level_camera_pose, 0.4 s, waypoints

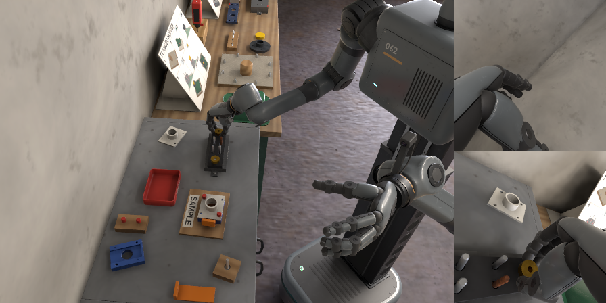R -18 937 1024, 0 100 1, -79 0 61, 22, tips 17 27 123, 25 65 124, 6 65 125, -13 40 63. L 172 534 391, -100 7 4, 5 13 99, 96, tips 17 13 122, 29 -106 123, 6 -107 125, -18 -107 121. Base. Camera 1890, 1 71 70, 100 -1 0
R496734506500600501421500561022t500500500i500500500m500500500r500500500 L543633348400507504505513599096t500500500i500500500m500500500r500500500 B500500500

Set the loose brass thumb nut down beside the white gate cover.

R496734506500600500401500512007t501516496i499493498m500490497r500501496
